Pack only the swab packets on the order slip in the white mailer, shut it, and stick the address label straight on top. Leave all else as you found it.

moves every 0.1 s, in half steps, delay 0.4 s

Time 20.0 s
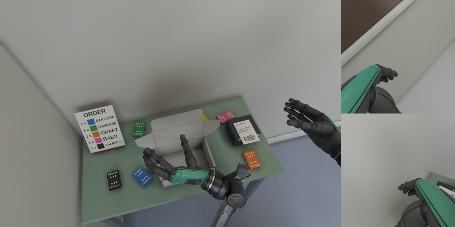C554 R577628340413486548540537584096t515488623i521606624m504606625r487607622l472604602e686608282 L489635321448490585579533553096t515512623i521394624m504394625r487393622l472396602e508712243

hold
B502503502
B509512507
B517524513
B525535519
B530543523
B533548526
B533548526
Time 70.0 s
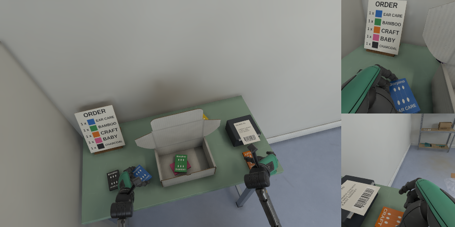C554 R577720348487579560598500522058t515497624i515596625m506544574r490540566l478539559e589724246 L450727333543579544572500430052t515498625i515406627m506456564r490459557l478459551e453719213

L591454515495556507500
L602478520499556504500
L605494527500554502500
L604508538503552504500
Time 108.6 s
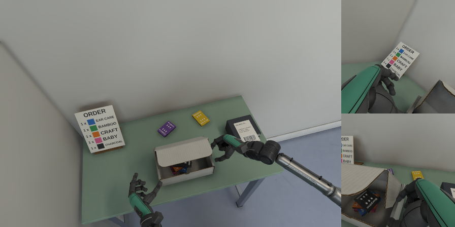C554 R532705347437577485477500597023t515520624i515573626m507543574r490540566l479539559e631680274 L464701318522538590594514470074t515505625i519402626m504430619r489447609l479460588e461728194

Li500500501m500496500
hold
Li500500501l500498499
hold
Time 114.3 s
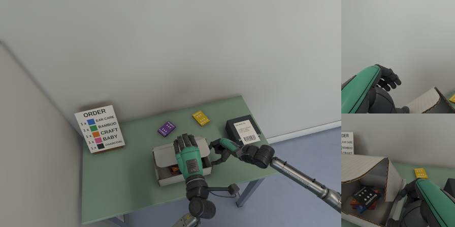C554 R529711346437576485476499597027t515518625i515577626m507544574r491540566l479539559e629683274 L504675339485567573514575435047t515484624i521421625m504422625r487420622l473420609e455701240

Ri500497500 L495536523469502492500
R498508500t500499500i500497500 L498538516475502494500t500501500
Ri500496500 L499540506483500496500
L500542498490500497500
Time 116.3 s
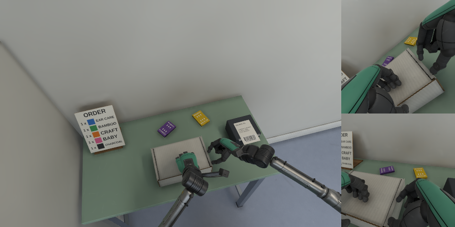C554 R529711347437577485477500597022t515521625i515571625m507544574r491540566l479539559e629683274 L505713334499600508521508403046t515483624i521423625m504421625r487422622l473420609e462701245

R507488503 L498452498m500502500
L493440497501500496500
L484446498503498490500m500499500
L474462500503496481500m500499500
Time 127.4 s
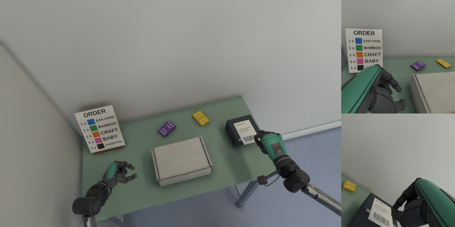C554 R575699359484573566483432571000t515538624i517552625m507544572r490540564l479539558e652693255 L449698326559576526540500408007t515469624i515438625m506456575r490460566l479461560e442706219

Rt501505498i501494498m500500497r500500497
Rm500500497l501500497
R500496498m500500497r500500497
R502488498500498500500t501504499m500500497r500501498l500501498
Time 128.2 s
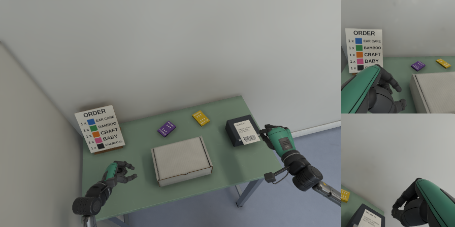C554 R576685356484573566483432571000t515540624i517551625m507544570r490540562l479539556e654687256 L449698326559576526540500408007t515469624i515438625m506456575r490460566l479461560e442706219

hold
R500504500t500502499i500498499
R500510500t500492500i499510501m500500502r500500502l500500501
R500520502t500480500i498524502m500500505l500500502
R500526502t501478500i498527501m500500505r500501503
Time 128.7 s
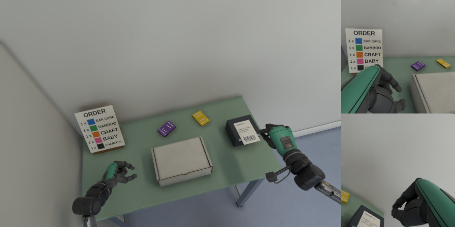C554 R576683356483573566483432571000t515540624i517551626m507544569r490541561l478540555e654686256 L449698326559576526540500408007t515469624i515438625m506456575r490460566l479461560e442706219

R500530502t500483500i499521499r500500502l500500502
R500530502i499510498r500500502
R500530502
R500532502r500499501
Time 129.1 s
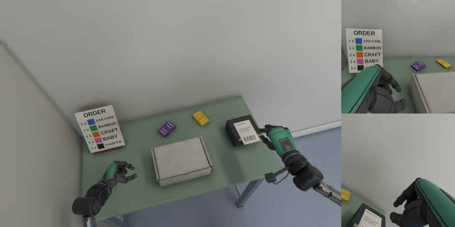C554 R576687356483573566482432571012t515527625i516565628m507544572r490541563l478540557e654687256 L449698326559576526540500408007t515469624i515438625m506456575r490460566l479461560e442706219

R501532504i500499500r500499501l501499501
R501532504
R500530502
R500530502
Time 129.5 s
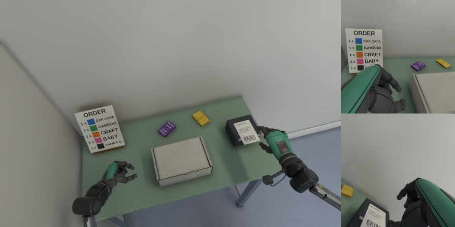C554 R576694357483573566482432571032t515515625i515579626m507544574r490541565l478540558e654690254 L449698326559576526540500408007t515469624i515438625m506456575r490460566l479461560e442706219

R500530502l500500501e498506498
R500528502
R500520502
R500514500
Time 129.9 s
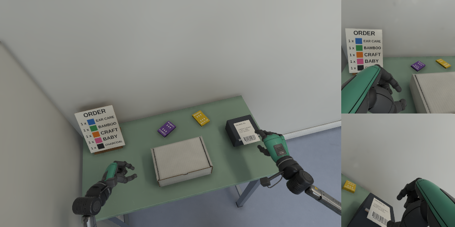C554 R576701358483573566482432571032t515515625i515578626m507544574r490540566l479539559e653693253 L449698326559576526540500408007t515469624i515438625m506456575r490460566l479461560e442706219

R500506500
hold
hold
hold
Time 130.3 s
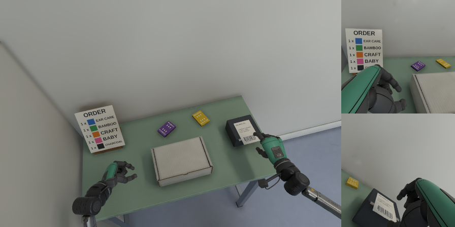C554 R576706358483573566482432571031t515515625i515578626m507544574r490540566l478539560e653694253 L449698326559576526540500408007t515469624i515438625m506456575r490460566l479461560e442706219

R500502502t500505500i500494500
R499508504
R497514508t500505500i500493500
R495518511t500505500i500493500
R494520513t500505500i500493500
R494522517t500505500i500493500
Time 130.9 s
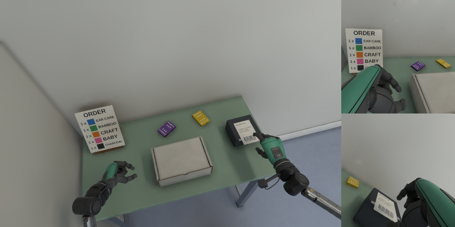C554 R576707358483573566482432571030t515516625i515577626m507544574r490540566l478539560e652695253 L449698326559576526540500408007t515469624i515438625m506456575r490460566l479461560e442706219

R496520517t500505500i501493500
R496516515t500505500i501493500
R497510510t500505500i501493500
R499504506t500506500i501493500
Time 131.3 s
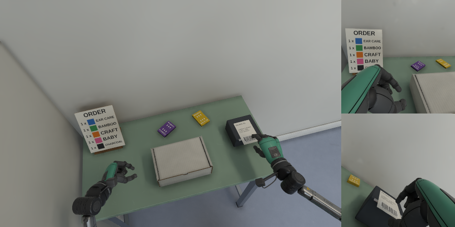C554 R575711361483573566482432571019t515522625i515568626m507544574r490540566l478539560e650697253 L449698326559576526540500408007t515469624i515438625m506456575r490460566l479461560e442706219

Rt500506500i501493500
Rt500506500i501493499
Rt500506500
R500500500t500507499i500498499
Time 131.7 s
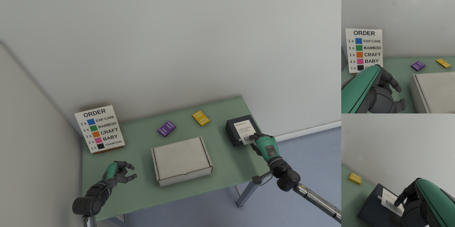C554 R574715364483573566482432571009t515528625i516559626m507544574r490540566l478539560e647699255 L449698326559576526540500408007t515469624i515438625m506456575r490460566l479461560e442706219

Rt500506498i500495498
Rt501509497i501491497m500500498r500500498l501500498
Ri502490497m500500497r500500497
Rm500500497l501500497
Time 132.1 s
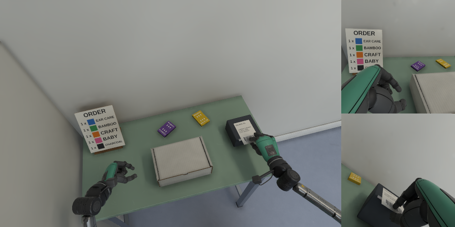C554 R574714364483573566482432571001t515532625i517553626m507544574r490540566l478539560e647699255 L449698326559576526540500408007t515469624i515438625m506456575r490460566l479461560e442706219

Rm500500497r500500497
Rt501508498i501491497m500500497l500500498
Rt501510497i501490496m500500497r500500497l500500498
R500500500t501511497i502489496m500500497l500500498
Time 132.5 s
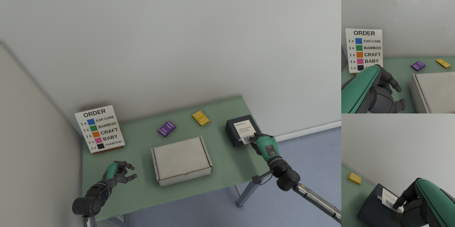C554 R574714364483573566482432571000t515534625i516552626m507544572r490540564l479539558e647699255 L449698326559576526540500408007t515469624i515438625m506456575r490460566l479461560e442706219

R500496498t501512496i502488495m500500497r500501497l501501498
R501490496
R501482494m500500497r500501498l500501498
R503474490
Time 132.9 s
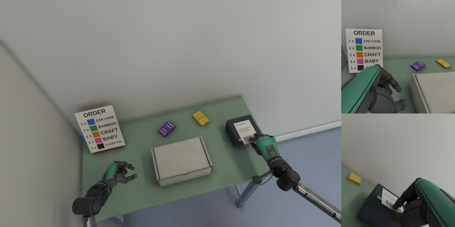C554 R574714364483573566482432571000t515534625i517551626m507544568r490540561l479540556e647699255 L449698326559576526540500408007t515469624i515438625m506456575r490460566l479461560e442706219

R502468486
R503464490t501507498i502489496m500501499r500501498l500501498
R503460490
R503452490e515472504
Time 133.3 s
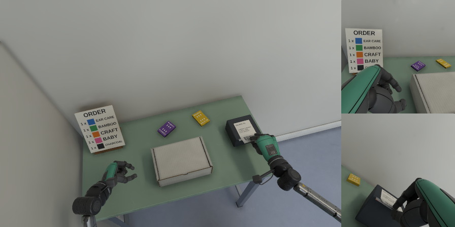C554 R574712364484573566482432571000t515538624i517551625m507544565r490541559l479541553e648698255 L449698326559576526540500408007t515469624i515438625m506456575r490460566l479461560e442706219

R504442487r499502499
R504432485
R504430485
R504434487
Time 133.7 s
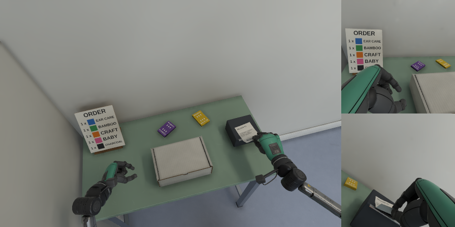C554 R575705362483573566482432571000t515538624i517548625m507545563r490541556l478542551e650695255 L449698326559576526540500408007t515469624i515438625m506456575r490460566l479461560e442706219

R503450490
R501466494
R501482496
hold
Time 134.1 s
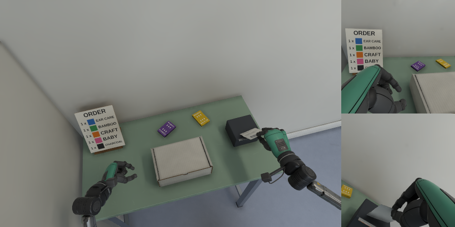C554 R576691359483573566483432571000t515538624i517548625m507545563r490543556l478542551e653689256 L449698326559576526540500408007t515469624i515438625m506456575r490460566l479461560e442706219

R500500500
hold
R496500499 Lt500503500i500497500
R483500496
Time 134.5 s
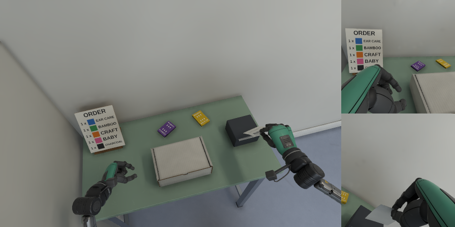C554 R576683357484573566483432571000t515538624i517548625m507545563r490543556l478542551e654686256 L449698326559576526540500408007t515469624i515438625m506456575r490460566l479461560e442706219

R467500495500502502500
R440500490e462514530
R415500486501504504500e443518538
R403498484501506504500e427524543
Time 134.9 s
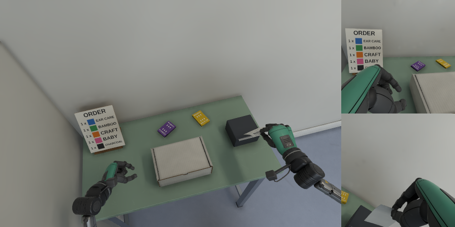C554 R576683357483573566483432571000t515538624i517548625m507545563r490543556l478542551e654686257 L449698326559576526540500408008t515470624i515437625m506456575r490460566l479461560e442706219

R396500482501506504500e417524542
R396502482501504504500e413522539
R396500482501504506500e410516533
R396500482501506506500e407512527
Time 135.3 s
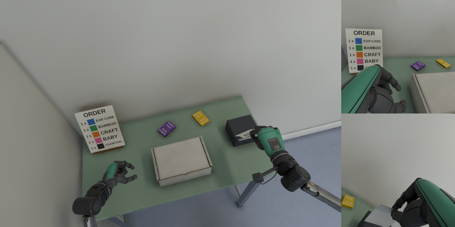C554 R564684355483573566485432571000t515538624i517548625m507545563r490543556l478542551e646689262 L449698326559576526540500408011t515472624i515435625m506456575r490460566l479461560e442706219

R394498483501506504500e402506522
R394500483501504504500e401502516
R396500482501504506500e402498510
R398502482501504506500e402494504 L505500503
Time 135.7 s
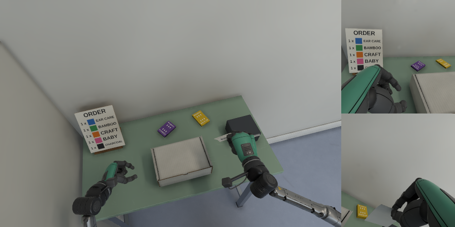C554 R541684352483572567490431572000t515538624i517548625m507545563r490543556l478542551e627694271 L449698326559576526540500408011t515472624i515435625m506456575r490460566l479461560e442706219

R400502482501504504500e405490499 L509498507500502500500
R415510484501504504500e418492494 L521498517500504500500
R434522487501504504500e438498491 L532500526500506502500
R462532491 L541498534500508502500
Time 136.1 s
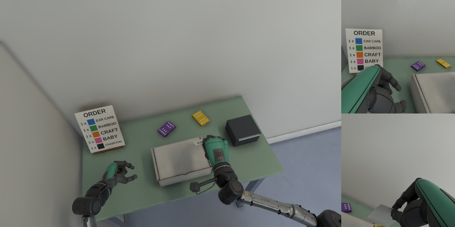C554 R518684348483571568496431572000t515538624i517548625m507545563r490543556l478542551e605695274 L449698326559576526540500408011t515472624i515435625m506456575r490460566l479461560e442706219

R485540492t502509497i501492497 L546498538500508502500
R498542488 L548496542500508502500
R503542481 L548498540500508502500
R507540477 L546500540500508502500
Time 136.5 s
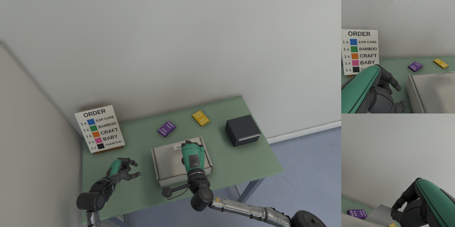C554 R499687345483571569500430572000t515538624i517548625m507545563r490543556l478542551e588693273 L453698329560577524537500407011t515472624i515435625m506456575r490460566l479461560e444706223

R508538475 L546500540500508500500
R506538475 L546498538500508500500
R505536479e511514492 L541498534500506502500
R504528485e507508495 L532498526500504502500
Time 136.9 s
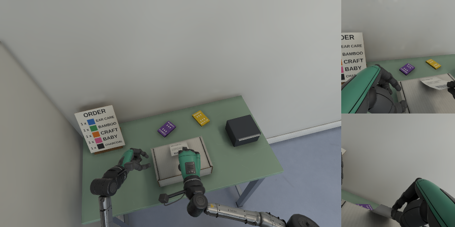C554 R497696342483571569500430572000t515538624i517548625m507545563r490543556l478542551e587697271 L463698338560578520531500405011t515472624i515435625m506456575r490460566l479461560e448703231

R503518492e506506497 L521498517500504502500
R501510496 L509498509
hold
hold
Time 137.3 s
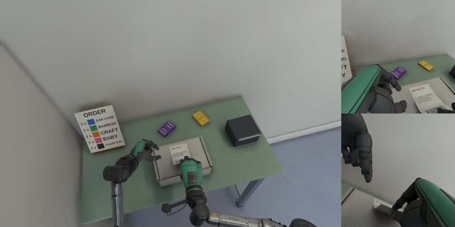C554 R499704337483571569500430572000t515538624i517548625m507545563r490543556l478542551e590702269 L473698346560578516526500403011t515472624i515435625m506456575r490460566l479461560e453700240

hold
hold
hold
L508504503
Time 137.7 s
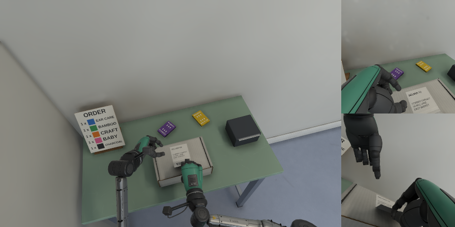C554 R499707336483571569500430572000t515538624i517548625m507545563r490543556l478542551e591703268 L476698349560579515524500403011t515472624i515435625m506456575r490460566l479461560e455699242

L521510505
L536518511
L546524514
L548530513500500498500
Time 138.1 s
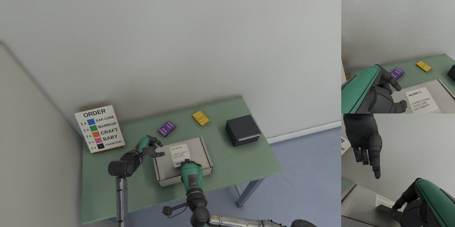C554 R499707336483571569500430572000t515538624i517548625m507545563r490543556l478542551e591703268 L476698349560579515524500403011t515472624i515435625m506456575r490460566l479461560e455699242

L540534512
L527534508
L515532504
L508526501
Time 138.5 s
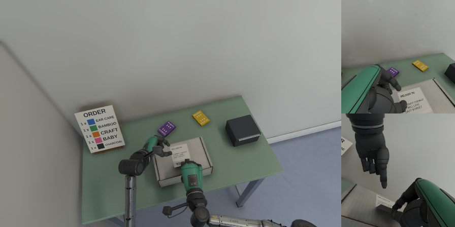C554 R499707336483571569500430572000t515538624i517548625m507545563r490543556l478542551e591703268 L484703351560579515524500403011t515472624i515435625m506456575r490460566l479461560e458701243

L504520499
L502512500
L500506500
hold
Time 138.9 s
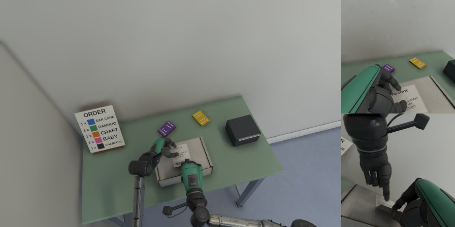C554 R499707336483571569500430572000t515538624i517548625m507545563r490543556l478542551e591703268 L489710353560578515524500403011t515472624i515435625m506456575r490460566l479461560e462704243

hold
R500496502t501507498i501494498 L502502500
R501492506t500502499i500498499 L502504500
R501488510t500499500i500501500
R501490508t500499500
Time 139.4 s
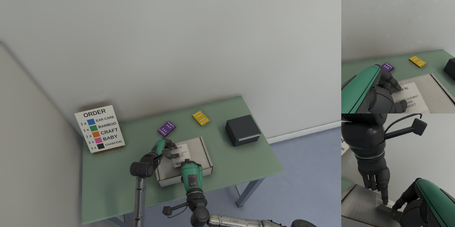C554 R499707336483571569500430572000t515538624i517548625m507545563r490543556l478542551e591703268 L490712353560578515524500403011t515472624i515435625m506456575r490460566l479461560e462705242

R503492495t500499499i499504501
R507494481t500499500i499505502 Lt498501500
R508494473t500497500i498510502m500499502r500499501l500499501
R508494469t500490499i498518501m500499505r500499502 Lt497499500
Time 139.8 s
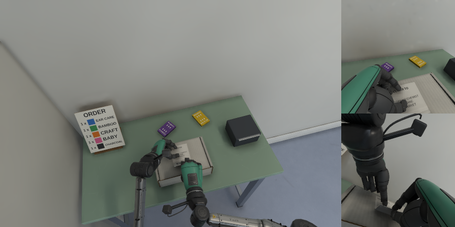C554 R499706337483571569500430572000t515535624i517547624m507545563r490543556l478542551e590702269 L489712353560578515524500403011t516472624i515435625m506456575r490460566l479461560e462705242

R508496469t500484499i498520501m500498507r500498506l501498505
R510494472t500484499i499513500m500499507r500499504l501499503
R531486492t500495500m499500505r500499506l501499506e529498506
R556476512t500503500i500501499r500499505e552494511 L500500500t497500500
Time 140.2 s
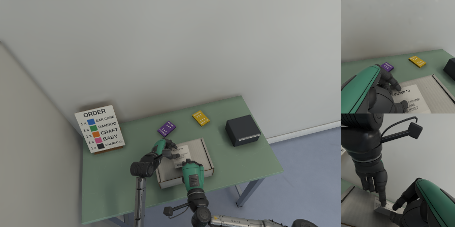C554 R500705335483571569500430572001t515532624i517551625m507545563r490543556l478542551e592703269 L490712353561578515524500403012t516473624i516435625m506456575r490460566l479461560e462705242

R577470527t500507501m500500502l500499504e568492510 L500490500
R588470536t500506501m500500502e578490507 L502482498
R592468539r500500501e581486503 L516484484t500499500
R592470539e580484497 L528496472t502500500
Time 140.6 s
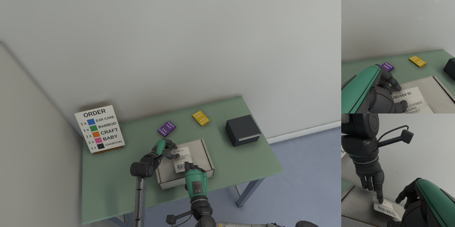C554 R504703330483570569500430571025t515516624i515569626m507543572r490541561l478540556e596704268 L490713353561578515524500403012t516472624i515435625m506456575r490460566l479461560e462705242

R592472537e578484493 L521512479
R586476536l501500500e572482492 L507520493
R554486523 L500516500
L500504500
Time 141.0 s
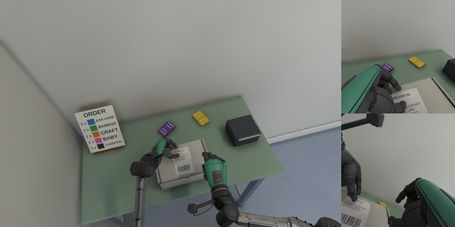C554 R522696337483571569500430572018t515523625i515569625m506543574r490540565l478539559e612702270 L491710352560578515524500403012t513472624i515435625m506456575r490460566l479461560e462705242

L500494500
R498500500 L497484496t499500500i499499501
L483484478i499499500
L470494460
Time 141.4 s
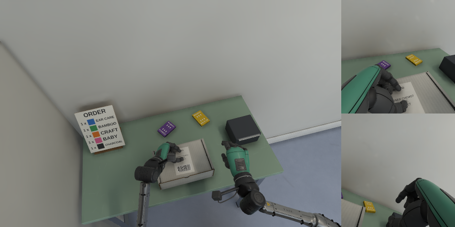C554 R539691344483571569500430572018t515524625i515570625m506543574r490540566l479539560e626699268 L494713349560578515524500403012t516473624i516435625m506456575r490460566l479461560e462708239

L477512469
L492520489
L500516500
L502504500
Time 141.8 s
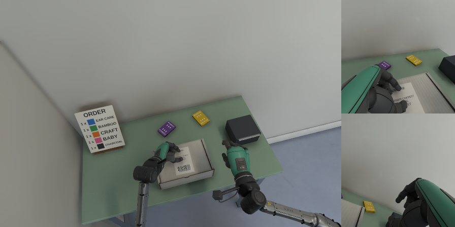C554 R539692344483571569500430572018t515524625i515570625m506543574r490540566l479539560e626699268 L492711347560578515524500403012t515472624i515434626m506456575r490460566l479461560e461708239

L502494500
L504486497
L516486486
L527494474
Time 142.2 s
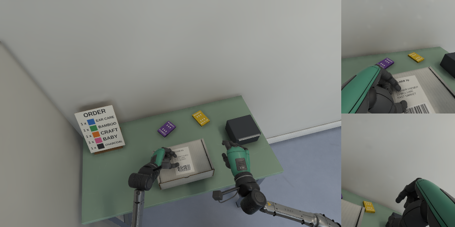C554 R539691344483571569500430572018t515524625i515570625m506543574r490540566l479539560e626699268 L489713343561578515524500403012t515473624i515435625m506456575r490460566l479461560e458710234

L521510479
L509520493
L502516500
L500504500
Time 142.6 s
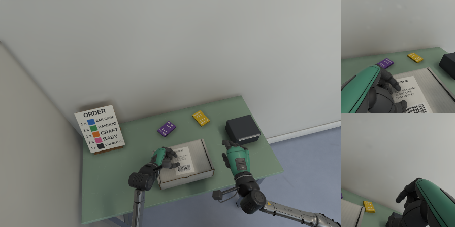C554 R539692344483571569500430572018t515524625i515570625m506543574r490540566l479539560e626699268 L491711342560578515524500403012t515472624i515434625m506456575r490460566l479461560e458710234

L500488500
L498470498
L485450496
L469442492
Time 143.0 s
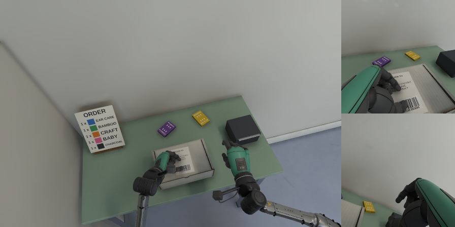C554 R539691344483571569500430572018t515524625i515570625m506543574r490540566l479539560e626699268 L494713339561578515524500403012t515472624i515435625m506456575r490460566l479461560e458713232

L448444487
L429452482
L414460478500500502500
L408468477
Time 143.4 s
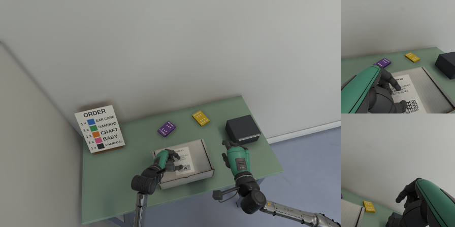C554 R539692344483571569500430572018t515524625i515570625m506543574r490540566l479539560e626699268 L492707339561578515524500403012t515472624i515434625m506456575r490460566l479461560e457710234

L416478478
L431486484
L460494492
hold
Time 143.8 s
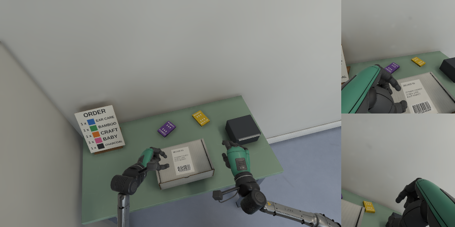C554 R539691344483571569500430572018t515524625i515570625m506543574r490540566l479539560e626699268 L478696336560578515524500403012t515472624i515434625m506456575r490460566l479461560e451705233

hold
hold
hold
hold
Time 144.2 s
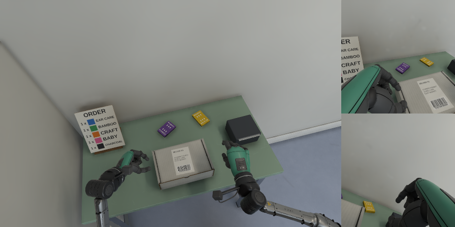C554 R539691344483571569500430572018t515524625i515570625m506543574r490540566l479539560e626699268 L463693332560578515524500403012t515472624i515434625m506456575r490460566l479461560e446702230

hold
hold
hold
hold
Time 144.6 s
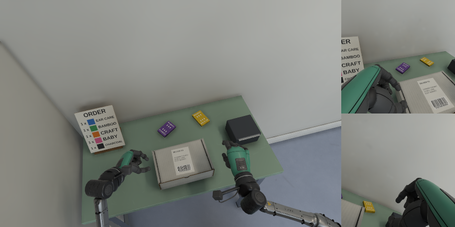C554 R539691344483571569500430572018t515524625i515570625m506543574r490540566l479539560e626699268 L463693332560578515524500403012t515472624i515434625m506456575r490460566l479461560e446702230

hold
hold
hold
hold
